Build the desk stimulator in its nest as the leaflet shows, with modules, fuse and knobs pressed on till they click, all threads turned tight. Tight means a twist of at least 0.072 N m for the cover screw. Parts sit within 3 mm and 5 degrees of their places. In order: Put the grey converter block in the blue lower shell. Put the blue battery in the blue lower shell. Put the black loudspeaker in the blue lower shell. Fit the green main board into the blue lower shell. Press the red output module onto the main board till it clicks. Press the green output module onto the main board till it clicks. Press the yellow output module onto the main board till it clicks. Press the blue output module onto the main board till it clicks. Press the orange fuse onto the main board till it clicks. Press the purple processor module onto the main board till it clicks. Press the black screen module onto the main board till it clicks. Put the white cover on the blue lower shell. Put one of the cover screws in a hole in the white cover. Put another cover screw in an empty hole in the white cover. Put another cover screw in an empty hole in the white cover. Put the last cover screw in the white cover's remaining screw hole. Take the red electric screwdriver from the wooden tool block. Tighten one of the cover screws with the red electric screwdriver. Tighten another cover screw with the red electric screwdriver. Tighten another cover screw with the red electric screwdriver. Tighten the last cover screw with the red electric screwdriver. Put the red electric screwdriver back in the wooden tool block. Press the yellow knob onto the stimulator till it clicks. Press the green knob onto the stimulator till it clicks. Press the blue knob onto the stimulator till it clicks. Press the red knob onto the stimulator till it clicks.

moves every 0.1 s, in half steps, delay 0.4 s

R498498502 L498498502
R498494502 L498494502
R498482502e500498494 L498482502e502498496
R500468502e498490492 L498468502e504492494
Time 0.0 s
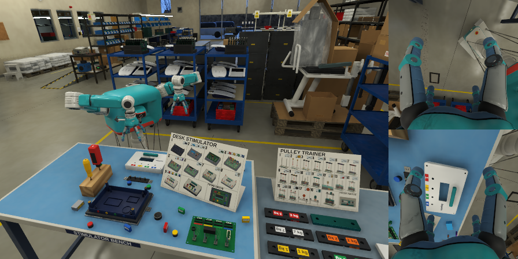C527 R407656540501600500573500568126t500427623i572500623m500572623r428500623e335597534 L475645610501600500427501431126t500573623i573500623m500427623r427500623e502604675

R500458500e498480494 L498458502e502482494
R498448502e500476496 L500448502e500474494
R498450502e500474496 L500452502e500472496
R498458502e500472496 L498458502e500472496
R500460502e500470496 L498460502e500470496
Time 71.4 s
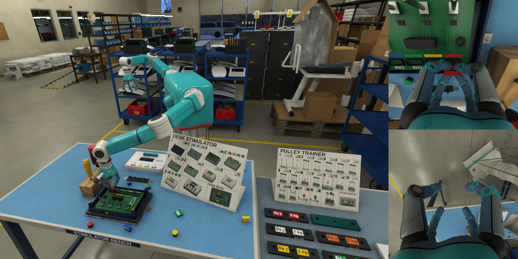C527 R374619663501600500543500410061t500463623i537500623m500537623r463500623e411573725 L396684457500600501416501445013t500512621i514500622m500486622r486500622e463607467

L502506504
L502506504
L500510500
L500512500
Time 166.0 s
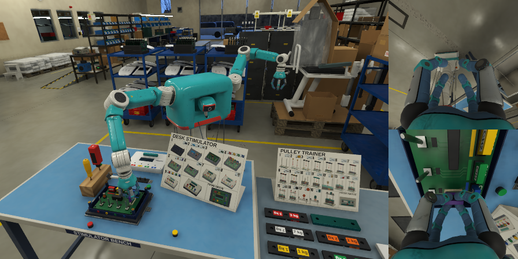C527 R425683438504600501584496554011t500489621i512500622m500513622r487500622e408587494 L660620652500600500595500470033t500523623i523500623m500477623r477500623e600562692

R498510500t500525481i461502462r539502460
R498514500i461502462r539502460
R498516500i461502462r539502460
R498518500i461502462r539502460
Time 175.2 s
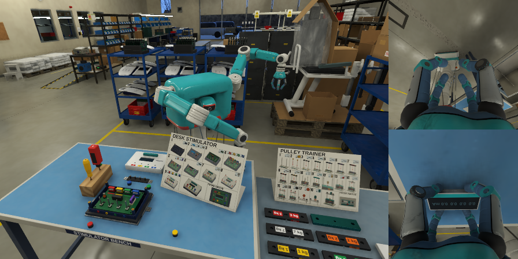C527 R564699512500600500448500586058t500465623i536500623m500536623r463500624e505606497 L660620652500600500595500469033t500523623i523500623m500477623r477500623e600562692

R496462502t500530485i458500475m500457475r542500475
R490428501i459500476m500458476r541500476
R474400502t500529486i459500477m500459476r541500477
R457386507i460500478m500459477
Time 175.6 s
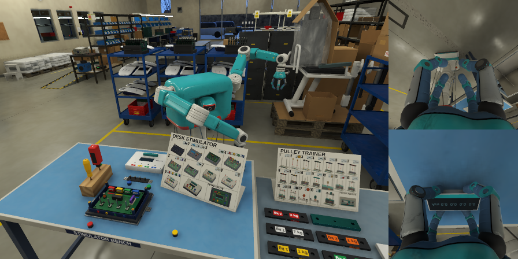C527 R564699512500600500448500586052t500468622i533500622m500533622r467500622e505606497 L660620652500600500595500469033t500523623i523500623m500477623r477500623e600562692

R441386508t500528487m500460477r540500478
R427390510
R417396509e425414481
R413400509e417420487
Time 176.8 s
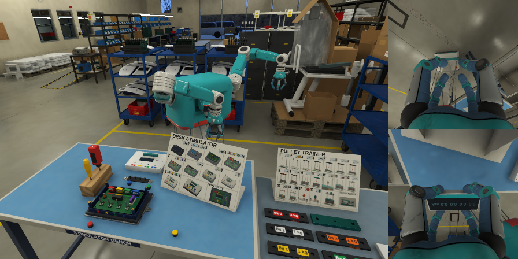C527 R527641514500600500447500585052t500468622i533500622m500533622r467500622e465562487 L660620652500600499595500469033t500523623i523500623m500477623r477500623e600562692

R413462412e394520528
R411486408e408526526
R409508410e418534525
R409526414e426538525
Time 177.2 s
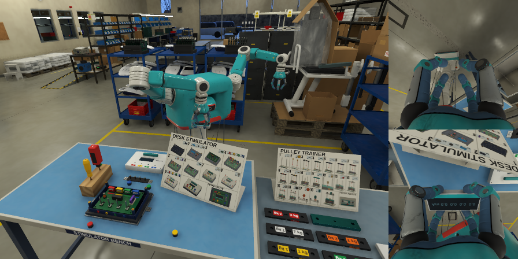C527 R508623506500600500447500585052t500468622i533500622m500533622r467500622e438558491 L660620652500600499595500469033t500523623i523500623m500477623r477500623e600562692

R407540420500498500500e434538528
R406548426
R406554434
R406558438
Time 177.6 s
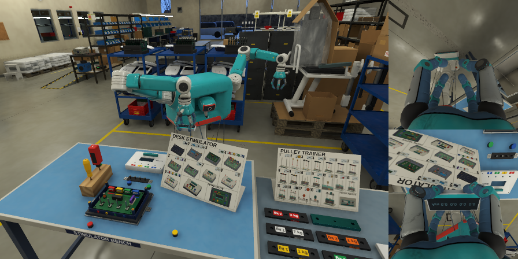C527 R488619486500600500447500585052t500468622i533500622m500533622r467500622e416564497 L660620652500600499595500469033t500523623i523500623m500477623r477500623e600562692

R405562442
R405566446
R403568450
R403570452
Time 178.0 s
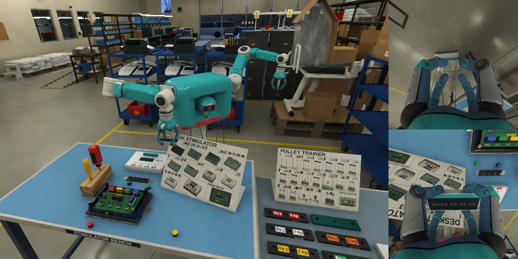C527 R467630470501600500447500585052t500468622i533500622m500533622r467500622e403572504 L660620652500600499595500469033t500523623i523500623m500477623r477500623e600562692

R403570456
R404572458
R404574462
R404574464
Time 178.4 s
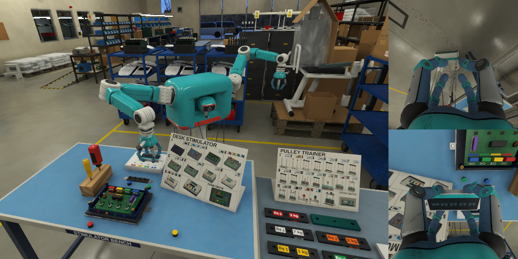C527 R446645458500600500447500585052t500468622i533500622m500533622r467500622e397576509 L660620652500600499595500469033t500523623i523500623m500477623r477500623e600562692

R410572468
R422566473e520518471
R443558482
R467548490
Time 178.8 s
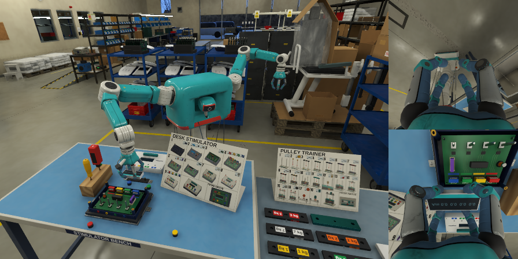C527 R425661449500600500447500585052t500468622i533500622m500533622r467500622e396580509 L660620652500600499595500469033t500523623i523500623m500477623r477500623e600562692

R484536497
R496520500
R502508502
R502502502
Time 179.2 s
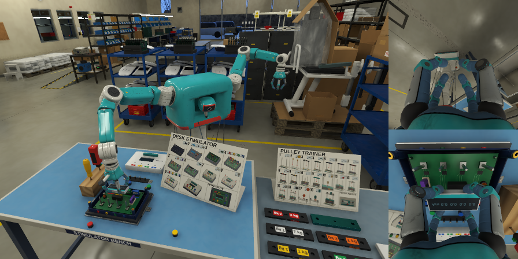C527 R408676443500600500447500585052t500468622i533500622m500533622r467500622e399584503 L660620652500600499595500469033t500523623i523500623m500477623r477500623e600562692

R500500500
hold
hold
hold
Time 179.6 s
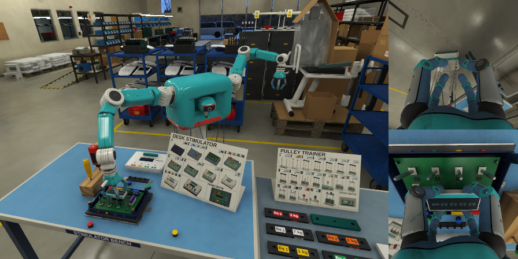C527 R406682443500600500447500585052t500468622i533500622m500533622r467500622e401586501 L660620652500600499595500470033t500523623i523500623m500477623r477500623e600562692

R500496500
R500496498
R500498496500500502500
hold
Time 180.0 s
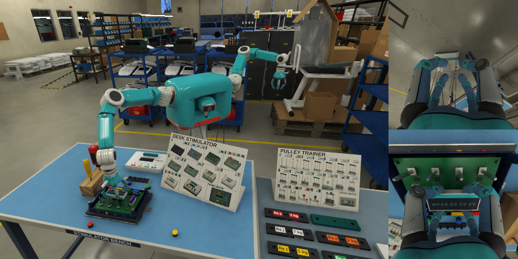C527 R406683443500600500447500585052t500468622i533500622m500533622r467500622e401586501 L660620652500600500595500470033t500523623i523500623m500477623r477500623e600562692

R500502502
R500504504
R500508504
R500508502i461499478m501460477r540499478
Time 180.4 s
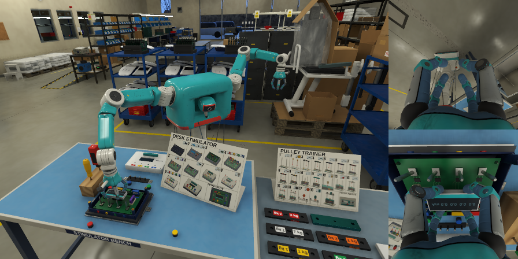C527 R406683442500600500447500585052t500468622i533500622m500533622r467500622e401587500 L660620652500600499595500469033t500523623i523500623m500477623r477500623e600562692

R500508500i461499478m501460477r540499478
R500508500i461499478m501460477r540499478
R500508500i461499478m501460477r540499478
R500514500i461499478m501460477r539499478
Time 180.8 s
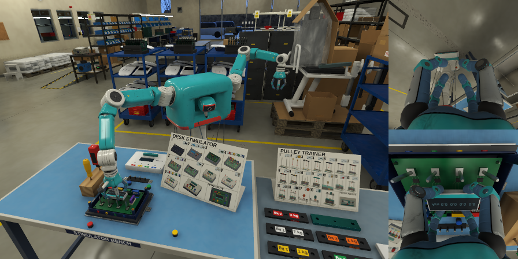C527 R406684443499600500447499585052t500468622i533500622m500533622r467500622e401587500 L660620652500600499595500469033t500523623i523500623m500477623r477500623e600562692

R500518500i461499478m501460477r539499478
R500520500t500527488i461499479m501460478r539499479
R498500498t500528487i460500478r540500478
R498500498
